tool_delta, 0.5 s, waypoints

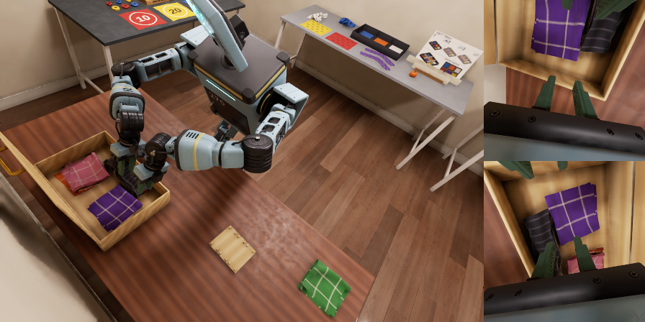R -281 848 588, -14 95 -29, -61 -31 -73, 32. L -198 846 517, -27 95 -18, 61 31 73, 30. Base. Camera 1005, 15 76 63, 98 -19 0

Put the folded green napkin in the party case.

R501500500 L500500501 B491546500
